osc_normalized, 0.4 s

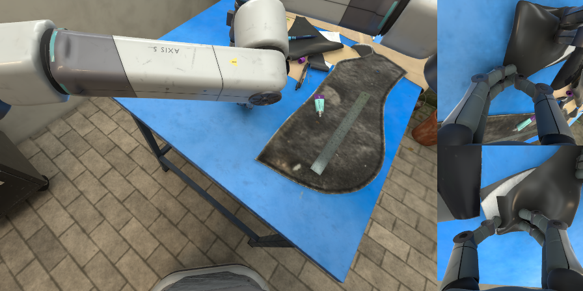R 790 -136 19, -1 1 -100, -85 53 1, 29, tips 0 -24 145, 12 23 146, -12 23 146. L 662 -148 14, 31 -16 -94, 83 -44 35, 0, tips 0 4 144, 12 2 144, -12 1 145. Camera 321 -11 412, 46 -9 -89, -10 -99 5

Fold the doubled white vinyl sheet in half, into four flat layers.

[0.025, -0.061, 0.307, 0.006, 0.010, 0.004, 0.19, 0.000, -0.070, 0.000, 0.000, 0.066, -0.007, 0.000, 0.061, -0.006, -0.010, 0.059, 0.314, -0.002, -0.005, 0.000, 1.00, 0.000, 0.136, 0.037, 0.000, -0.138, 0.034, 0.000, -0.139, 0.032]
